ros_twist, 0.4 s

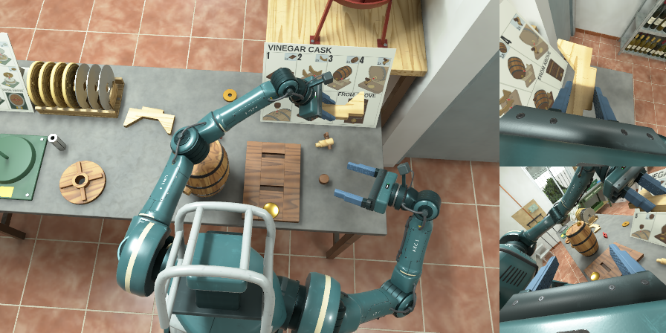R 401 -207 322, 11 97 -23, 93 -19 -32, 96. L 615 -121 283, 21 -67 -71, -97 -25 -6, 39. Base. Camera -23 -76 1377, 34 11 -93, 31 -95 0

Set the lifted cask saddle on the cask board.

right_twist: {linear: {x: 0.105, y: 0.066, z: -0.005}, angular: {x: -0.14, y: 0.61, z: 0.09}}
right_gripper: {position: 0.042}
left_twist: {linear: {x: -0.041, y: 0.075, z: 0.035}, angular: {x: 0.09, y: -0.42, z: -0.55}}
left_gripper: {position: 0.001}
cmd_vel: {linear: {x: 0.000, y: 0.000}, angular: {z: 0.000}}
